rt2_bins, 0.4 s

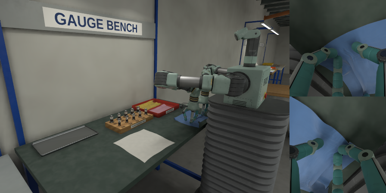R 319 -91 888, 7 0 -100, -100 0 -7, 22, tips 0 -38 147, 8 5 146, -9 5 146. L 314 101 889, 7 0 -100, 100 0 7, 22, tips 0 38 147, 8 -4 146, -8 -4 146. Base. Camera -192 1156 1372, 64 -72 -26, -75 -67 0

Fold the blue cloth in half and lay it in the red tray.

0 144 126 146 128 140 128 214 128 128 128 128 128 128 128 128 128 146 128 146 128 140 128 215 128 128 128 128 128 128 128 128 128 128 128 128
